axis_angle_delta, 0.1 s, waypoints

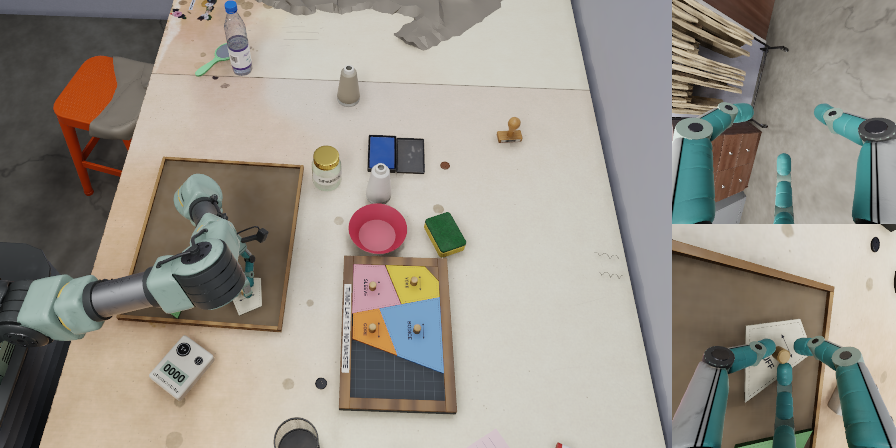R 211 -546 782, -42 -33 -85, -87 42 26, 24, tips 0 -19 146, 18 10 146, -17 11 147. L 343 568 889, 28 74 -61, 70 -59 -40, 73, tips 0 45 146, 39 -22 146, -39 -22 146. Base. Camera -346 -798 1987, 52 4 -85, 7 -100 -1

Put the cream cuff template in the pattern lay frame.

right position: -0.1 0.0 -0.2; rotation: 0.07 0.80 -0.60 0.3; gripper: 1.0; thumb: 0.0 0.8 0.0; index: -0.6 -0.4 0.0; middle: 0.7 -0.5 0.0
left position: 0.0 -0.1 0.0
base: 0.0 0.0 0.0
